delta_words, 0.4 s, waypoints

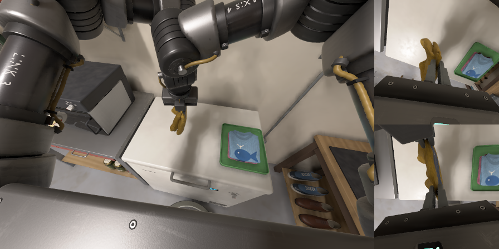R -22 355 356, 1 94 33, 100 0 -2, 8. L -17 357 465, 0 100 0, 100 0 -2, 7. Base. Camera 674, 0 79 61, 100 0 0

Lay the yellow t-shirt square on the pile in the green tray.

R up 1 near 1 close 1 L right 1 up 1 tipaway 0 close 1 B500500373
